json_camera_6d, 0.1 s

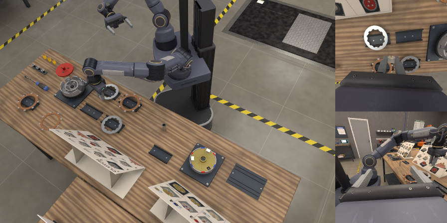R -273 -496 1596, 59 69 -42, -81 47 -35, 110. L -368 -84 1460, 2 59 81, -70 -57 43, 20. Base. Camera 1329, -7 -54 -84
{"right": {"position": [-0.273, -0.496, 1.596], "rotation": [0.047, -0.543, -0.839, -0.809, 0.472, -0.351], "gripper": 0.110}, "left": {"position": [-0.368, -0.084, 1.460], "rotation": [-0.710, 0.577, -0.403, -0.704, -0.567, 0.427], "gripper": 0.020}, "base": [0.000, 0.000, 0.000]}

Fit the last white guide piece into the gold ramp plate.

{"right": {"position": [-0.273, -0.496, 1.596], "rotation": [0.046, -0.544, -0.838, -0.809, 0.472, -0.351], "gripper": 0.110}, "left": {"position": [-0.352, -0.060, 1.443], "rotation": [-0.584, 0.666, -0.463, -0.811, -0.454, 0.370], "gripper": 0.013}, "base": [0.000, 0.000, 0.000]}
